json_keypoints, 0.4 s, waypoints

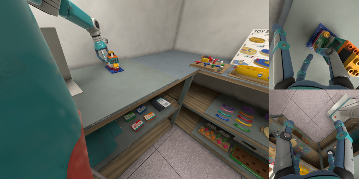R 456 -360 299, 0 0 -100, 1 100 0, 126, tips 0 -73 123, 72 0 123, 0 72 123, -72 0 123. L 389 755 77, 18 -6 -98, 94 -27 19, 13, tips 0 13 123, 92 0 112, 0 -13 123, -92 0 112. Base. Head 52 34. Camera 131 69 275, 51 65 -57, 78 -62 0
{"right": {"points": [456.1, -359.8, 419.4, 455.1, -433.2, 299.6, 456.4, -287.1, 299.1], "thumb": [0.0, -72.6, 123.2], "index": [72.4, 0.0, 123.3], "middle": [0.0, 72.5, 123.2], "ring": [-72.5, 0.0, 123.2]}, "left": {"points": [366.7, 763.1, 194.8, 404.1, 751.0, 80.2, 373.2, 759.6, 73.9], "thumb": [0.0, 13.2, 123.1], "index": [92.3, 0.0, 112.0], "middle": [0.0, -12.9, 123.0], "ring": [-92.3, 0.0, 111.9]}, "base": [0.0, 0.0, 0.000], "head": [0.901, 0.602]}

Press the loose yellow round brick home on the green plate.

{"right": {"points": [455.7, -359.8, 419.4, 454.8, -433.2, 299.7, 456.1, -287.1, 299.2], "thumb": [0.0, -72.5, 123.2], "index": [72.3, 0.0, 123.3], "middle": [0.0, 72.3, 123.3], "ring": [-72.3, 0.0, 123.3]}, "left": {"points": [366.3, 762.5, 189.2, 403.5, 750.4, 74.6, 372.7, 759.1, 68.3], "thumb": [0.0, 13.4, 123.2], "index": [95.4, 0.0, 109.0], "middle": [0.0, -13.3, 123.2], "ring": [-95.4, 0.0, 109.0]}, "base": [-0.2, 0.0, 0.000], "head": [0.899, 0.602]}
